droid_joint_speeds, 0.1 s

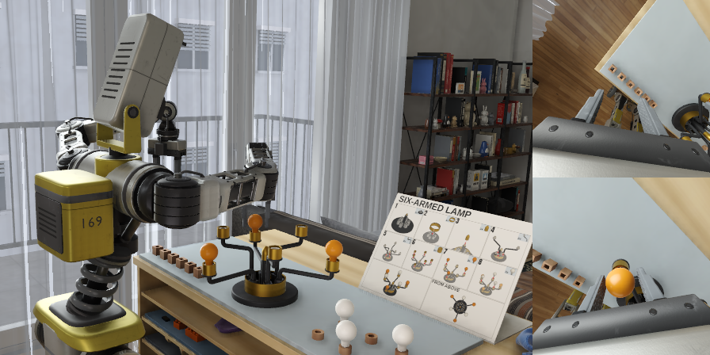R joints 89 -12 -80 43 81 -98 7, 520 71 162, -1 -3 -100, 73 -68 1, 54. L joints 116 71 -96 106 -77 106 -118, 391 349 267, 0 1 -100, 43 -90 0, 60. Torso joints 442. Base. Camera -585 -1176 613, 66 73 -18, 74 -67 3

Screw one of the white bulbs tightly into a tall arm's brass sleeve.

[0.07, -0.01, 0.04, -0.01, 0.02, -0.07, 0.00, 0.51, 0.00, 0.00, 0.00, 0.00, 0.00, 0.00, 0.00, 0.45, 0.001, 0.000, 0.000, 0.00]
